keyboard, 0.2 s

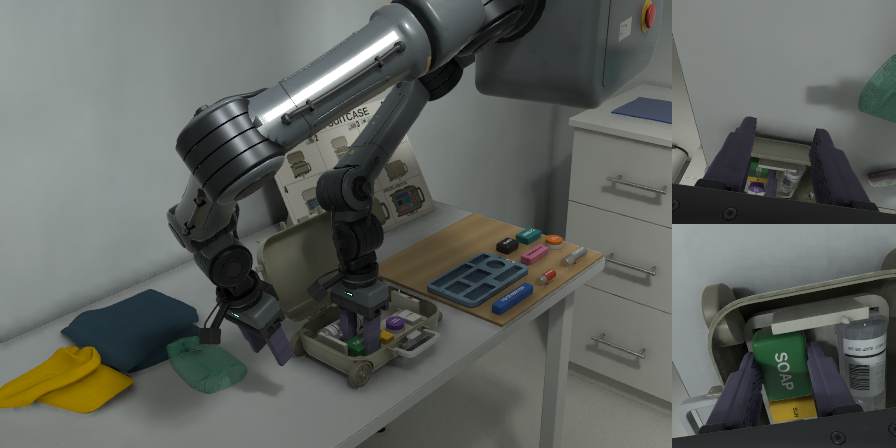R 14 829 1319, 0 100 0, -72 0 69, 41. L -131 759 1194, 26 93 27, -72 0 69, 49. Base. Camera 877, -1 41 91, 100 4 0

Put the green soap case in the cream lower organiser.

R> f2 w1 z15
